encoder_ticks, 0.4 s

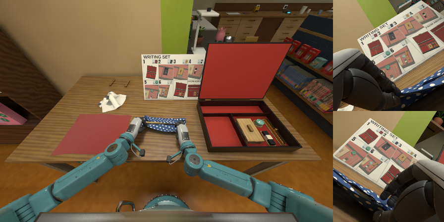R joints 24 27 -68 107 -52 -61 95, 477 -56 832, 64 18 -75, 76 -5 64, 20, tips 15 29 125, 21 64 125, 4 64 126. L joints 15 36 -47 113 -37 -38 82, 497 119 851, 58 -28 -76, -79 5 -62, 0, tips 13 -38 125, 22 -47 124, 5 -48 125. Torso joints 310. Base. Head 0 49. Camera 145 0 1363, 66 0 -75, 0 -100 0
2321,2352,1273,3263,1460,1351,3134,20,15,29,125,21,64,125,4,64,126,2217,2455,1510,3331,1622,1615,2986,0,13,-38,125,22,-47,124,5,-48,125,310,0,0,2048,2049,2601

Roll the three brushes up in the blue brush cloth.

2314,2375,1282,3294,1469,1343,3120,20,15,29,125,21,64,126,4,64,126,2217,2455,1510,3331,1622,1615,2986,0,16,-53,121,20,-41,122,5,-46,123,310,0,0,2048,2048,2601
